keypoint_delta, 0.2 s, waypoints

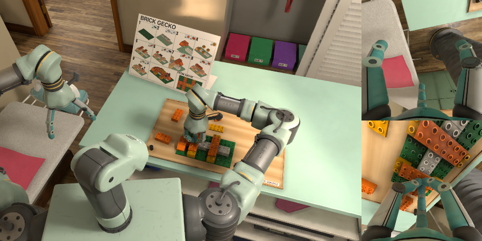R 70 913 682, 0 100 0, -29 0 -96, 0, tips 0 -7 147, 7 3 147, -6 3 147. L -371 734 633, 0 100 0, 100 0 7, 142, tips 0 82 147, 71 -41 147, -71 -41 147. Base. Camera 970, 1 76 65, 100 -2 0

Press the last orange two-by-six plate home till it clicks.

R500518501501499498501499498t500513493i485492491m515492491 L500501501500499500500499501 B500500500
